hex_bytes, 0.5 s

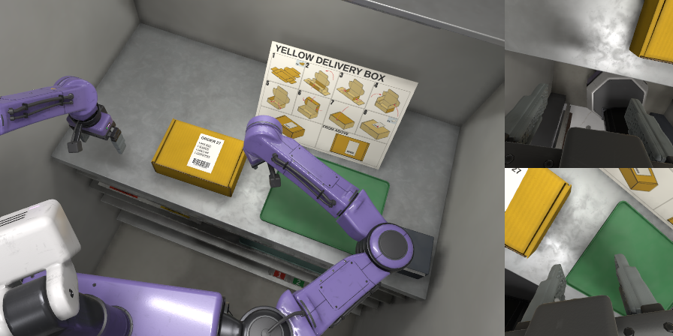R 65 983 492, 9 96 25, 89 -19 42, 60. L -364 975 528, 0 100 0, 95 0 -32, 94. Base. Camera 1186, 3 91 42, 100 -3 0

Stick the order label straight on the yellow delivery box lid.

done
